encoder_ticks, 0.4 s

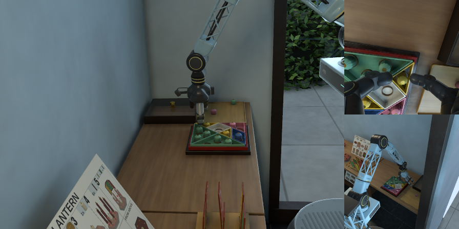R joints -5 46 -14 108 11 27 76, 690 -90 869, 0 -9 -100, -1 -100 9, 33, tips 0 -30 157, 30 122 159, 0 26 160, -30 122 159. Torso joints 570. Base. Camera 762 1537 1551, 3 -93 -37, -100 0 -6
1987,2569,1884,3274,2176,2360,2912,33,0,-30,157,30,122,159,0,26,160,-30,122,159,570,0,0,2048

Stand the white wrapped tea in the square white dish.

2111,2571,1896,3265,2162,2355,2831,33,0,-29,158,30,125,157,0,27,160,-30,124,157,570,0,0,2048
